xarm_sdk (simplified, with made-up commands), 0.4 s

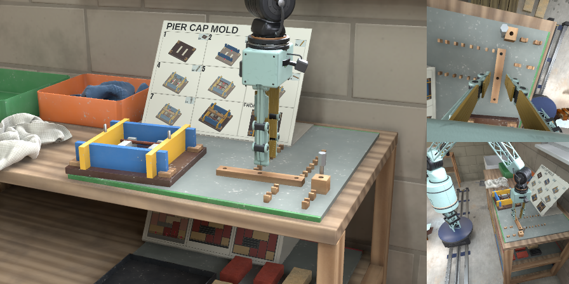R 212 -896 83, 0 2 -100, -84 55 1, 46. Base. Camera -1164 -519 603, 93 -17 -33, -19 -98 -2
arm.set_servo_cartesian([212.0, -895.8, 82.9, 179.6, 0.8, -123.2])
arm.set_gripper_position(223)
base.move(0.0, 0.0, 0.0)

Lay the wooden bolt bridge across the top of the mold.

arm.set_servo_cartesian([208.3, -900.8, 68.0, 180.0, -0.1, -123.3])
base.move(-0.1, 0.0, 0.0)
